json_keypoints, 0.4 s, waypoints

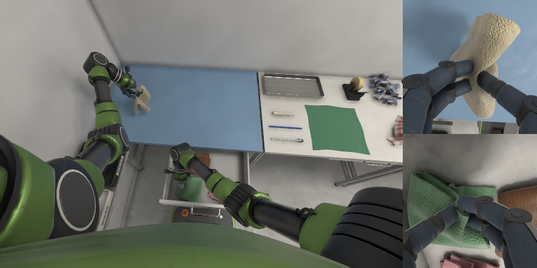R 295 124 739, 0 0 -100, 100 1 0, 2, tips 0 -20 143, 12 -4 143, -12 1 146. L 654 411 970, 17 0 -98, 1 -100 0, 1, tips 0 15 144, 12 -4 146, -12 -3 145. Base. Head 6 63. Camera 97 9 1692, 45 4 -89, 10 -99 0
{"right": {"points": [295.3, 124.0, 858.9, 284.7, 123.5, 738.8, 306.2, 123.8, 738.9], "thumb": [0.0, -20.3, 143.0], "index": [11.5, -3.8, 142.9], "middle": [-11.5, 0.6, 146.2]}, "left": {"points": [633.4, 411.2, 1087.7, 654.4, 400.7, 969.6, 654.1, 422.1, 969.6], "thumb": [0.0, 14.7, 143.9], "index": [11.5, -4.2, 145.5], "middle": [-11.5, -3.4, 145.2]}, "base": [0.0, 0.0, 0.000], "head": [0.101, 1.100]}

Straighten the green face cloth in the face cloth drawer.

{"right": {"points": [295.5, 121.9, 858.1, 285.5, 121.6, 738.1, 305.5, 121.2, 738.1], "thumb": [0.0, 6.2, 130.2], "index": [11.5, -19.4, 132.9], "middle": [-11.5, -22.9, 131.6]}, "left": {"points": [633.3, 411.3, 1087.7, 654.3, 401.4, 969.6, 654.1, 421.4, 969.5], "thumb": [0.0, -14.0, 127.8], "index": [11.5, 18.7, 132.8], "middle": [-11.5, 18.6, 133.1]}, "base": [-0.1, 0.0, 0.000], "head": [0.103, 1.100]}
